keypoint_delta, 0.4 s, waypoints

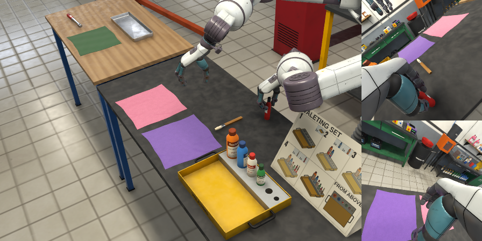R -32 987 1489, 5 100 2, -100 4 3, 69, tips 21 13 153, 30 102 155, 5 103 154. L 300 1200 1564, 1 100 1, 96 -1 28, 19, tips 22 -35 154, 30 -74 155, 6 -74 155. Base. Camera 1288, -6 63 78, 100 9 0

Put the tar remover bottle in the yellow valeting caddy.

R500500500504500500495501500t500500500i500500500m500500500 L499474489484501494519500504t503469489i499519492m501509496 B500500500
